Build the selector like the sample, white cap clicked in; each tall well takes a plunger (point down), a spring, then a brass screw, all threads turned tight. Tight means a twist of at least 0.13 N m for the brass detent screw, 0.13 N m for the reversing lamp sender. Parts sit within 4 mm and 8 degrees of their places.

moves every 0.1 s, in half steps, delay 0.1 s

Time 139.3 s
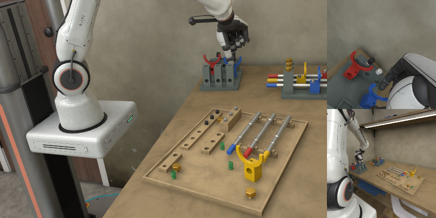C525 R557603586514599498531498595024t521535677i521599679m509562605r486557594l470555585e449500531

R491456427501508502500
R488472408501510502500
R487486400499508503500
R485494397499508503500
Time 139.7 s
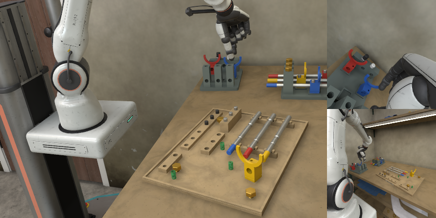C525 R555595570514599498536497593024t521535677i521599679m509562605r486557594l470555585e442497525

R487498396499510503500
R488500393499510503500
R486500394497510503500
R485500392497510503500
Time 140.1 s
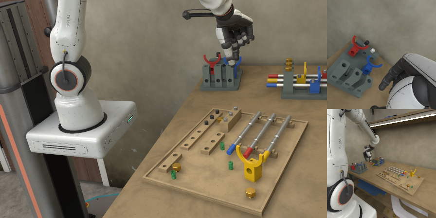C525 R553594547513599497542497591024t521535677i521599679m509562605r486557594l470555585e438495520

R485500397497510503500
R486500394499510503500
R488500393499510503500
R488500393497510503500
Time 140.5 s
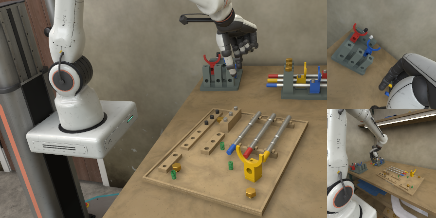C525 R550594524512599497549497587024t521535677i521599679m509562605r486557594l470555585e436495516

R487500396497510503500
R486502394498510501500
R488502393498510501500
R487500396499510503500
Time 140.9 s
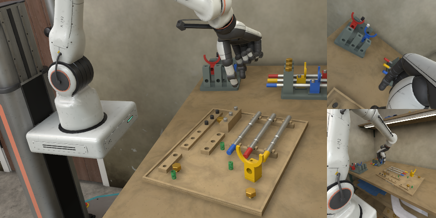C525 R548594501511599496555497583024t521535677i521599679m509562605r486557594l470555585e438496511

R487500396499510503500
R486500394499510503500
R487500396496508502500
R487500396496508502500
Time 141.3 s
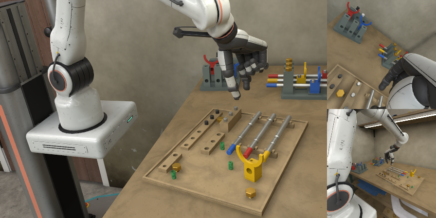C525 R545594477510599495561498579024t521535677i521599679m509562605r486557594l470555585e441499504

R489500395499510503500
R488500398499510503500
R488500398498510501500
R487502396498510501500
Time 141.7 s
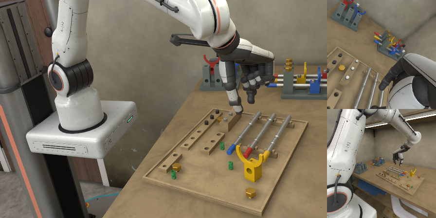C525 R543595454508600495567499575024t521535677i521599679m509562605r486557594l470555585e445503494

R487504396498510501500
R488506408498510501500
R490506416498508501500
R491510429498506501500
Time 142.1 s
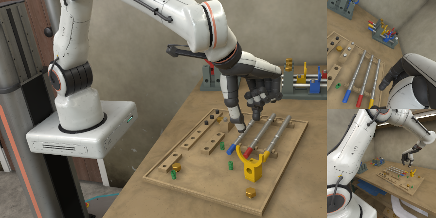C525 R541596432507600494572499569024t521535677i521599679m509562605r486557594l470555585e448509483

R494514443498506501500
R494518463
R495520480497502499500
R499512494
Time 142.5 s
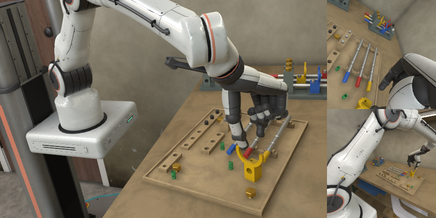C525 R539600421507600494574499567024t521535677i521599679m509562605r486557594l470555585e450514477

hold
R499498503
hold
hold
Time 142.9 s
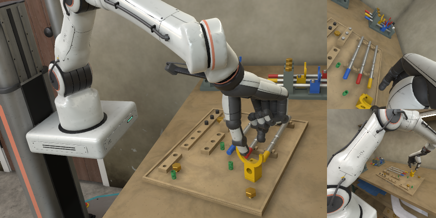C525 R539601421507600493574499567024t521535677i521599679m509562605r486557594l470555585e450514477

hold
R500498504
R498498505
hold
hold
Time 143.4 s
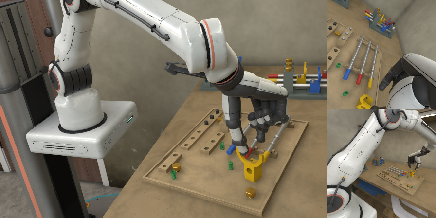C525 R539601421507600493574499567024t521535677i521599679m509562605r486557594l470555585e450513477

hold
R499514503
R499528503
R499536503
R498534501
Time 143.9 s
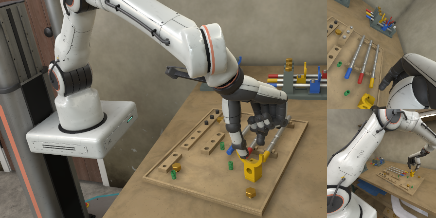C525 R539605421507600493574499567024t521535677i521599679m509562605r486557594l470555585e451514477

R496534502
R498532501
R499528503500502500500
R499522503
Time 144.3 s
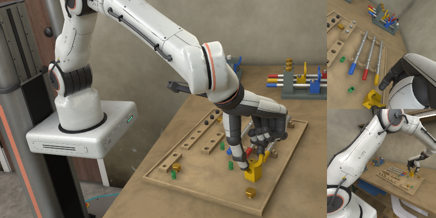C525 R539613421507600494575499567024t521535677i521599679m509562605r486557594l470555585e452516475

R498510501
R498502501
hold
hold
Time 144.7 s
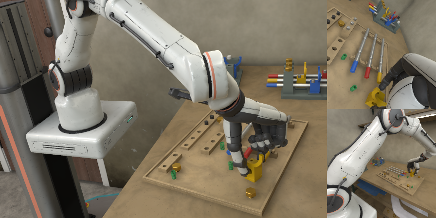C525 R539615421506600494575500566024t521535677i521599679m509562605r486557594l470555585e452516475

Rt500503500i500495499
Rt500505500i500493499
Rt500505500
Rt500505500i500496500
Rt500504500i500496500
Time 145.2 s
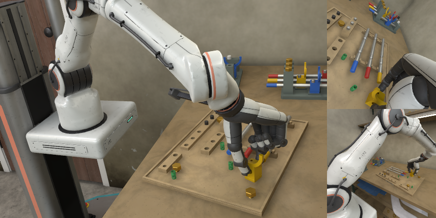C525 R539615421506600494575500566016t521540677i522593678m509562605r486557594l470555585e452516475

Rt500504500i500496500
Rt500504500i500495500
Rt500506498i500495498m500500499r500500499l500500499
Rt501512496i502488496m500500496r500500496l501500496
Rt502518494i503483494m500500495
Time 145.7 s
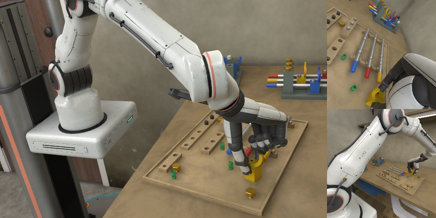C525 R539615421506600494575500566012t521543677i522590678m509562604r486557593l470555584e452516475

Rm500500495r500500496l501501496
Rt501517495m500500496r500500496l501501496
Ri502483495m500500496r500500496
Rm500500496r500501496l501501497
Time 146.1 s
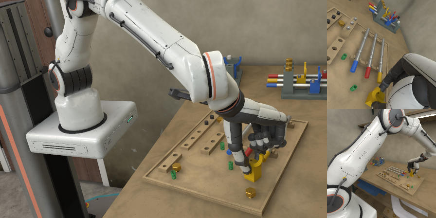C525 R539615421506600494575499566011t522544676i522589677m509562598r486557587l470556579e452516475

Rm500500496r500501496l500501497
R499496503m500500496r499501496l500501497
Rm500500496r499501496l500501497
Rm500501496l500501497
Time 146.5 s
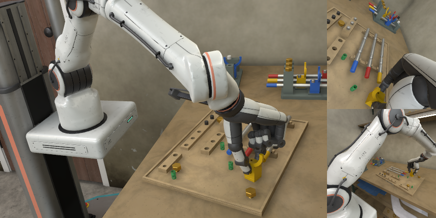C525 R539615421506600494575499566011t522544676i522589677m510562593r486558583l470558575e452516475

R498498501
Rm500501498r500502499l500501499
hold
R498494501
R495480503r499502499
